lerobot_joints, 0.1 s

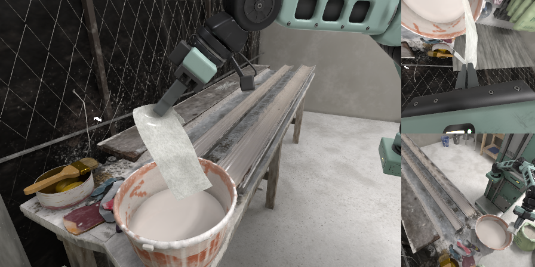R joints -66 45 -40 47 18 54 14, 753 420 412, 60 29 -74, -44 90 0, 2. Torso joints 600. Camera 484 782 562, 42 -80 -42, -89 -46 -3
{"j1.pos": -65.6, "j2.pos": 45.4, "j3.pos": -39.9, "j4.pos": 46.8, "j5.pos": 17.6, "j6.pos": 53.6, "j7.pos": 14.1, "grip.pos": 2, "t1.pos": 599.7}

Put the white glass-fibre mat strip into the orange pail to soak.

{"j1.pos": -65.6, "j2.pos": 46.2, "j3.pos": -39.1, "j4.pos": 50.4, "j5.pos": 17.9, "j6.pos": 49.3, "j7.pos": 13.6, "grip.pos": 3, "t1.pos": 599.7}
